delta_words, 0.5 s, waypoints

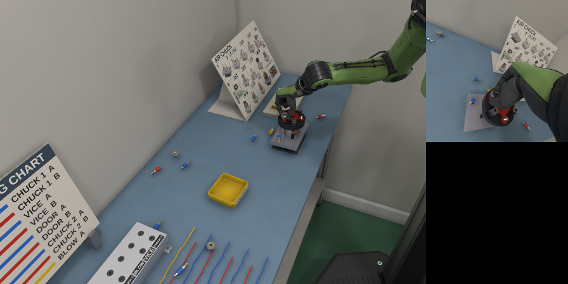R 206 746 1011, -2 100 -2, -59 0 81, 11, tips 16 28 124, 15 65 125, 7 45 74, -10 41 67. Base. Camera 898, -4 65 76, 100 7 0

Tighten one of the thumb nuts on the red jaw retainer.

R near 1 tipaway 0 close 2t483504500i516499500m500500499r500500500 B500500500
